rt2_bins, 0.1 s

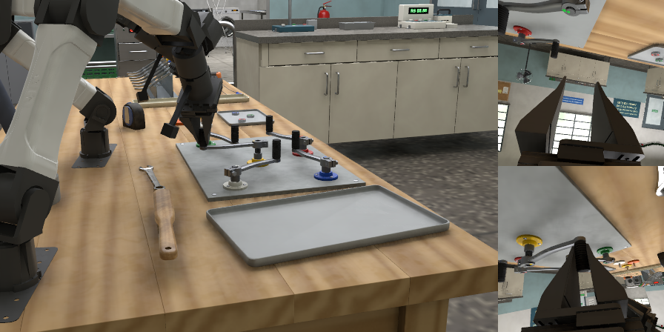R 304 149 69, 17 53 -83, -96 30 0, 16. L 307 354 135, 81 17 -57, -20 98 0, 40. Camera 313 -986 349, 7 96 -29, 100 -8 -1

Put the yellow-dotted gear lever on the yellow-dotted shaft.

0 128 128 128 128 128 128 235 128 128 128 128 128 128 120
